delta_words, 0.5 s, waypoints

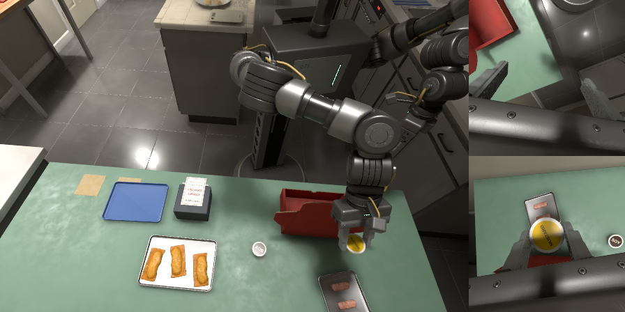R 299 585 163, 10 87 -47, -99 5 -11, 48. L 512 568 472, 0 100 0, 68 0 73, 110. Base. Camera 866, 1 81 58, 100 -2 0

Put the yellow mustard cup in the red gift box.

R right 49 up 57 away 109 tipnear 1 ccw 3 tipright 2 close 1 L right 0 tipaway 0 B500500500
